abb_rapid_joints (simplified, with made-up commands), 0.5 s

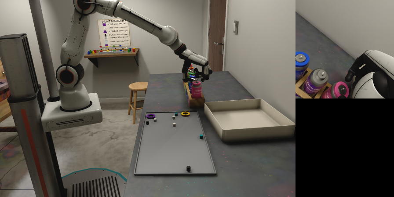R joints 16 16 104 -5 24 -7, 694 -161 133, 4 -1 -100, 96 -27 4, 23, tips 24 36 154, 24 98 156, 9 62 105, -14 56 93, -30 55 84. Torso joints 481. Base. Camera 142 -1244 517, 23 90 -36, 96 -27 -6
MoveAbsJ [16.2,15.9,104.1,-5.3,23.9,-7.0], v10, fine, tool0;
g_MoveTo 22.8;
Set_thumb [24.0,35.7,154.0];
Set_index [23.8,97.9,156.2];
Set_middle [9.2,61.7,105.2];
Set_ring [-13.7,56.4,92.6];
Set_little [-30.3,54.8,83.6];
Set_torso [480.6];
Set_base [0.0,0.0,0.0];

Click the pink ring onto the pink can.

MoveAbsJ [16.3,15.9,104.4,-5.2,23.6,-7.0], v10, fine, tool0;
g_MoveTo 14.7;
Set_thumb [24.0,41.1,154.1];
Set_index [23.8,91.8,156.2];
Set_middle [9.2,61.7,105.3];
Set_ring [-13.8,56.4,92.6];
Set_little [-30.1,55.3,84.7];
Set_base [0.0,-0.2,0.0];
